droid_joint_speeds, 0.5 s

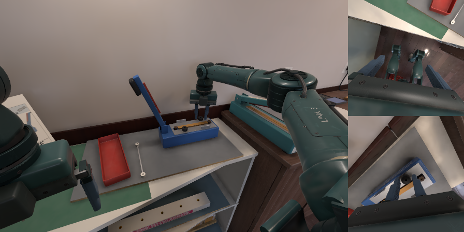R joints 104 48 -112 54 104 -85 41, 570 -447 97, 2 0 -100, -60 -80 -1, 32. L joints 108 28 -79 122 114 -97 98, 296 60 202, 0 0 -100, 0 -100 0, 110. Torso joints 258. Base. Camera 108 -44 450, 75 -42 -51, -49 -87 0

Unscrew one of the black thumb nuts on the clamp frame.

[0.04, -0.02, -0.09, -0.01, 0.07, 0.03, 2.23, 0.71, 0.00, 0.00, 0.00, 0.00, 0.00, 0.00, 0.00, 0.00, 0.000, 0.000, 0.000, 0.000]
